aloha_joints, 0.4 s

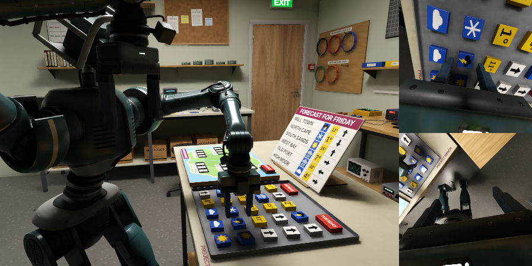R joints 152 45 -119 104 -46 99 -128, 358 -213 366, 0 0 -100, 0 -100 0, 110. L joints 102 20 -116 91 -78 68 7, 474 71 48, 0 0 -100, 85 52 0, 50. Torso joints 394. Base. Camera 648 -583 433, -40 89 -22, 92 40 -2
[1.786, 0.349, -2.033, 1.588, -1.359, 1.188, 0.126, 0.45, 2.661, 0.785, -2.069, 1.820, -0.797, 1.736, -2.236, 1.00, 0.394, 0.000, 0.000, 0.000]

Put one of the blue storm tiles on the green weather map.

[1.764, 0.338, -2.047, 1.581, -1.385, 1.166, 0.146, 0.45, 2.661, 0.785, -2.069, 1.820, -0.797, 1.737, -2.236, 1.00, 0.394, 0.000, 0.000, 0.000]
